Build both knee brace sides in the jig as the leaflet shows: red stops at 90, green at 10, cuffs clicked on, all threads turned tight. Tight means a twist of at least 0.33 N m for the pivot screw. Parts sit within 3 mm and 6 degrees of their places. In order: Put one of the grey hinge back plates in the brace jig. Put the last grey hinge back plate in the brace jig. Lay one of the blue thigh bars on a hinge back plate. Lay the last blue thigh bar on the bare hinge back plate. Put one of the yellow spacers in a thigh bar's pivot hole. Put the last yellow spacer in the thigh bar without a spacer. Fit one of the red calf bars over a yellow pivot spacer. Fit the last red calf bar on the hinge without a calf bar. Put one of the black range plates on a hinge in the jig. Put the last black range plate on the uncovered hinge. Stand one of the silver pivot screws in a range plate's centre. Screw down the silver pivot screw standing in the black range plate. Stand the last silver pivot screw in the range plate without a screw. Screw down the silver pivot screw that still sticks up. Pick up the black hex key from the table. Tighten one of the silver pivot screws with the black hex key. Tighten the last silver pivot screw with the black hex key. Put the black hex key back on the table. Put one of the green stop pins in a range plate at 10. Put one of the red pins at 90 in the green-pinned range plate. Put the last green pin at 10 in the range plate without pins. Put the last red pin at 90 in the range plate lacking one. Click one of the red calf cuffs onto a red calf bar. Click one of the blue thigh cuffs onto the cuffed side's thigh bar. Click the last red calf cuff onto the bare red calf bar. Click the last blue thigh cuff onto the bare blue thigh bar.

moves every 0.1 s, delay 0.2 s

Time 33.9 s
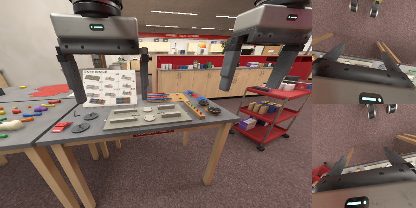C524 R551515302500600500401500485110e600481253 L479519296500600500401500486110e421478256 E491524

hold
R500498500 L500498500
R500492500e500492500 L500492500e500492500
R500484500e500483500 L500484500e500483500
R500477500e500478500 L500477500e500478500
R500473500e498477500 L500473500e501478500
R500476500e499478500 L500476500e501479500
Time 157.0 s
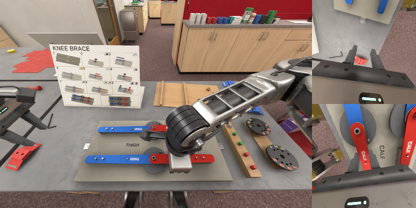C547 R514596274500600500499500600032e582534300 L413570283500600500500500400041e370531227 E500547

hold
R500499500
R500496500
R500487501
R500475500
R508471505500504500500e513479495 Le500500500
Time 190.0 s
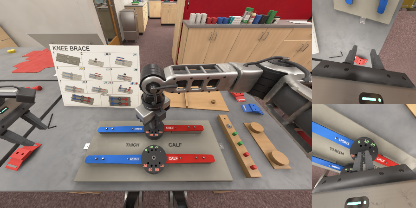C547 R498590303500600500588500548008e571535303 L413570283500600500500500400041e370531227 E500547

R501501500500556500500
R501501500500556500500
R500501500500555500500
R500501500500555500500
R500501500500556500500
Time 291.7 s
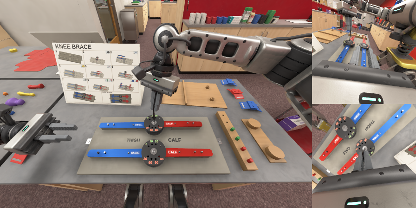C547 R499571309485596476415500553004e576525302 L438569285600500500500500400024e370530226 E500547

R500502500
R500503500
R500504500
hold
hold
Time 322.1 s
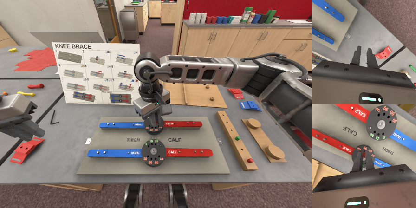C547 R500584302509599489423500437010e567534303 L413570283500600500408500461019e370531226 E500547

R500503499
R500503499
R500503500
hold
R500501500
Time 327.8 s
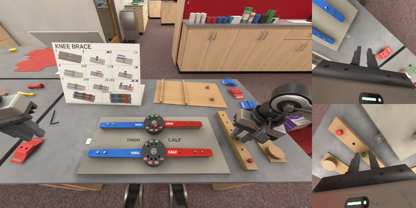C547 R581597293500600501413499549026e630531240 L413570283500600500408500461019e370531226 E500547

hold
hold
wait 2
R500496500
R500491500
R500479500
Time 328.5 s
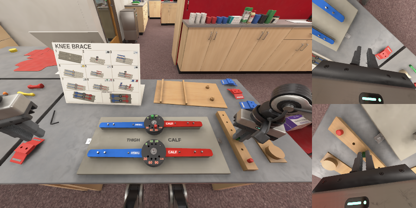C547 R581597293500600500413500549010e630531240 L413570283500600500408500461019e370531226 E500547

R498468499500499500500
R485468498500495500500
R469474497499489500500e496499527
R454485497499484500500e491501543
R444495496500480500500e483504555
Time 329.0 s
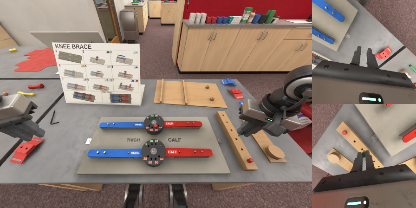C547 R574583292500600500409500542010e629530245 L413570283500600500408500461019e370531226 E500547

R440500494500479500500e474505562
R439500494500478500500e466505564
R439500494500478501500e459504561
R439500494500479501500
R439500494500479501500
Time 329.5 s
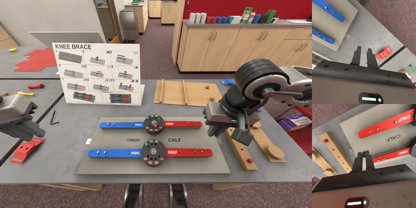C547 R542581289500600500400500504010e613532277 L413570283500600500408500461019e370531226 E500547

R438500494500478501500
R439500495500478501500
R441501495500479501500
R449504495500482501500
R460507496500486501500
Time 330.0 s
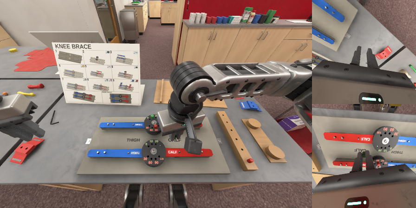C547 R509581286500600500407500464010e580533300 L413570283500600500408500461019e370531226 E500547

R474508498500491501500
R486507500501495501500
R495504500
R499501500500499500500
hold
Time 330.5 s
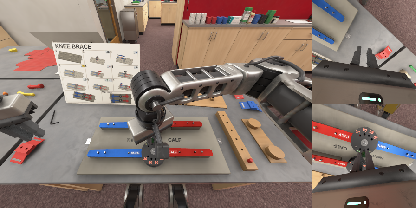C547 R497585285499600501413500450010e567535303 L413570283500600500408500461019e370531226 E500547

hold
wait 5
R500502500
R500504501499500500500
R500504501
R500503500
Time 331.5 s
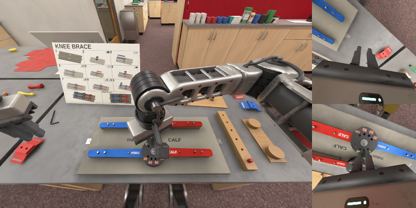C547 R497585285499600500414500450010e567535303 L413570283500600500408500461019e370531226 E500547

R500502500
R500503500
hold
hold
hold
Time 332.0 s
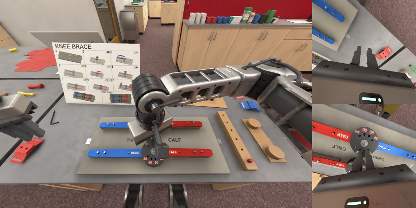C547 R497587285499600500414499450010e567536303 L413570283500600500408500461019e370531226 E500547

R500503500
R500507500
R500509500
R500508500
R500505500
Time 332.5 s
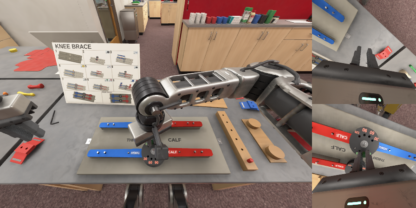C547 R497589285499600500414499450010e567538303 L413570283500600500408500461019e370531226 E500547

hold
hold
R500501500500500500510
R500501500500500500508
R500500500
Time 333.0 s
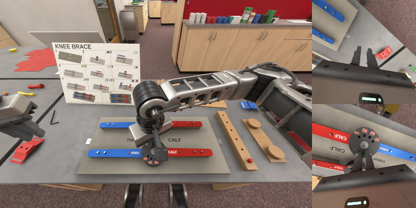C547 R497591285499600500414499450020e567538303 L413570283500600500408500461019e370531226 E500547

hold
R500498500
R500496500
R500488500
R500477500
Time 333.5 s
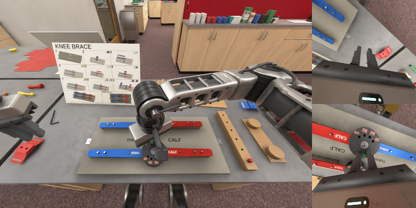C547 R497590285499600500414499450018e567538303 L413570283500600500408500461019e370531226 E500547

R510476498499508501500
R529485495496523502500
R545494493493534503507
R551499491491537503500
R553500490491535502500
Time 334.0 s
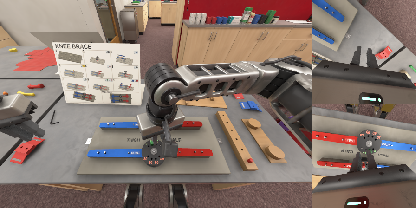C547 R508581283495600495403494477026e581535300 L413570283500600500408500461019e370531226 E500547

R556500490491533501500e568499455
R557500491491530500500e564495446
R558500491492527500500e560494435
R559500491493523499500e550491429
R560500490493520499500
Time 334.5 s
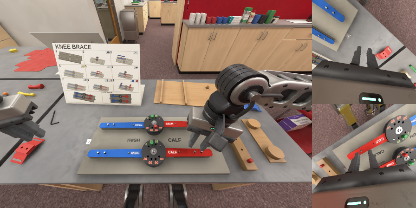C547 R538581278486598484408493538025e616535273 L413570283500600500408500461019e370531226 E500547

R560500491494516499500
R561500491495512499500
R556502492497508499500
R547505494498504499500
R534507496498502499500
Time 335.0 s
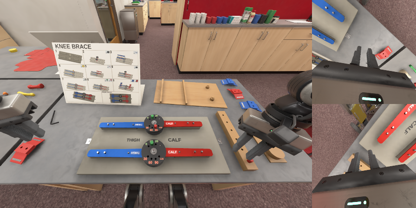C547 R570581273482596480422498563025e630527232 L413570283500600500408500461019e370531226 E500547

R520507498
R510506499500500499500
hold
hold
hold
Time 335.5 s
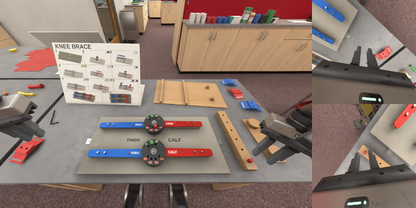C547 R580584272482596479423500564025e630525223 L413570283500600500408500461019e370531226 E500547

hold
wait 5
R500505500
R500512500500501500500
R500521500500502500500
R499527501
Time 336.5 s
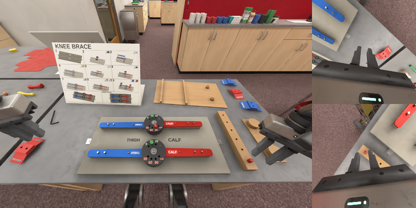C547 R580586272482596479424500565025e630525224 L413570283500600500408500461019e370531226 E500547

R500523501
R500515500
R500507499
hold
R500500500
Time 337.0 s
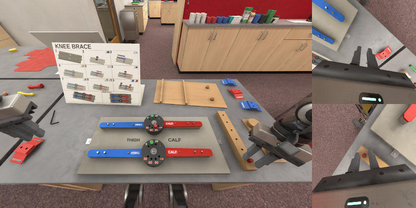C547 R580596272482596479424500566025e630526226 L413570283500600500408500461019e370531226 E500547

R500500500500501500474
hold
hold
hold
hold
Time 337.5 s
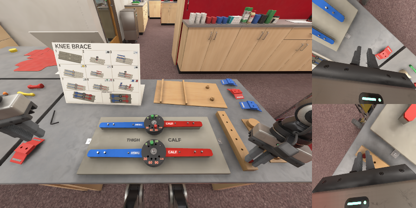C547 R580596272482596479425500566010e630526226 L413570283500600500408500461019e370531226 E500547

hold
R500496500
R500491501
R500479501
R497468501500499500500
R485468504501493499500
R471475509502487499500
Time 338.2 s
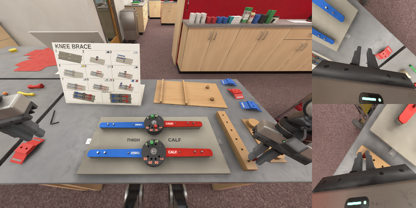C547 R580588272482596479425500566010e630525224 L413570283500600500408500461019e370531226 E500547

R457486512502481499500
R448496513502477499500e488515577
R443500511501475499500e478515583
R443500509501474500500e465513581
R442500504501474500500
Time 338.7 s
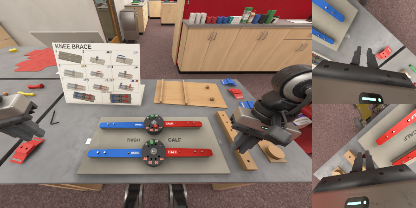C547 R557581278492597478406501535010e625532257 L413570283500600500408500461019e370531226 E500547

R441500501500474500500
R441500498499474500500
R442500495499475500500
R442500491499475500500
R444501488498475500500e430500531
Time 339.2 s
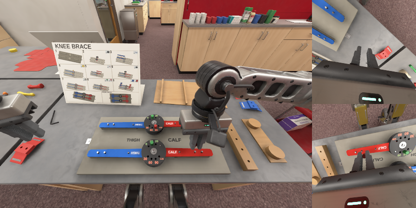C547 R525581278505597476401502486010e594537294 L413570283500600500408500461019e370530226 E500547

R452504487497479501500e440496519
R463506488497484501500e455490511
R476507493498489501500e470493505
R487507496499494501500e485499502
R495504498e493501500
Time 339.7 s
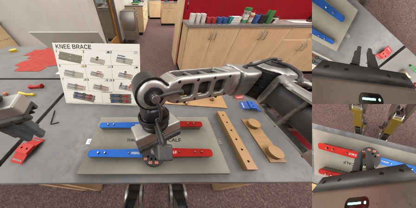C547 R502584272514596476412501453010e564536304 L413570283500600500408500461019e370531226 E500547

R499501500
R500500500500500500500
R500500500
hold
hold
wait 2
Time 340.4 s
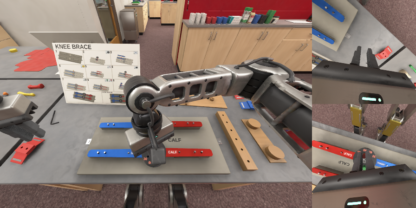C547 R501584272514596476413500451010e563536304 L413570283500600500408500461019e370531226 E500547

hold
R501501500
R501503501
R500503500
R500503500
R500503500
R500503500
hold
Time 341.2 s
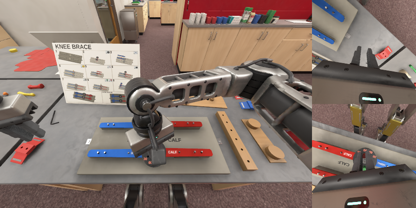C547 R501586272514596475413500451010e563536304 L413570283500600500408500461019e370531226 E500547

hold
hold
R500504500
R500507500
R500509500
R500508500
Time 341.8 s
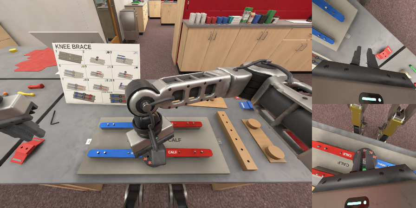C547 R501587272514596476413500451010e563538304 L413570283500600500408500461019e370531226 E500547

R500505500
hold
hold
R500500500500500500510
R500500500500500500508
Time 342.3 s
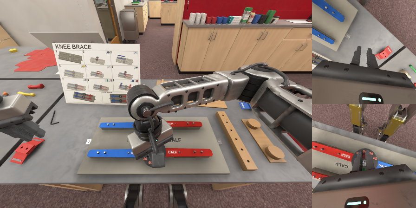C547 R501590272514596475413500451010e563539303 L413570283500600500408500461019e370531226 E500547

hold
R500500500
R500499500 L499501500500497500540
R500496500 L496502500500492500540
R500488500 L490505501500482500532
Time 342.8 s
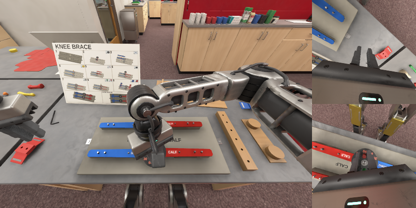C547 R501590272514596475413500451018e563539303 L413570283500600500408500461021e370531226 E500547

R500477500 L484508501500471500500
R514475502501501500500 L479510501500461500500
R538483504501503499500 L476512501500453500500e503507487
R555490506501506499500 L474512502500449500500e503507488
R560492507503509499500 L473513502500448500500e503505489
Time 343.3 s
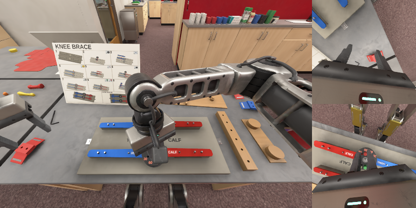C547 R505581273513596477412501452018e571533303 L405574283500600500439500421068e371533220 E500547

R562492507504513498500 L473513501500448500500e502502488
R562492506505517497500 L473511501500448501500e502502491
R561492507506521497500 L473507502500448501500e502504495
R560492508507525497500 L473503502500448500500
R559493507508529497500 L473502501500448500500
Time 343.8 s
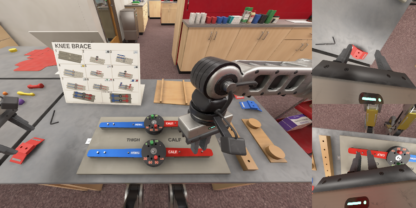C547 R538576276511597480403506475018e607529284 L390581284500600500533500406068e372535214 E500547

R558493507508532498500 L473502501500449501500
R556493508509535499500 L477506502500456501500e500501499
R555493508509538499500 L484514501500468500500e500502499
R550493507508538500500 L490518501500480500500e500501500
R543494506507535501500 L495515500500490501500e501502499
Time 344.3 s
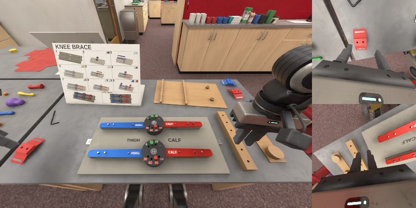C547 R569572280505599491406507534018e629527244 L376583285500600500594500467068e372535213 E500547

R533496505505527501500 L498510500
R522498503503518501500 L500505500500499500500
R512499502502510500500 L500502500
hold
hold
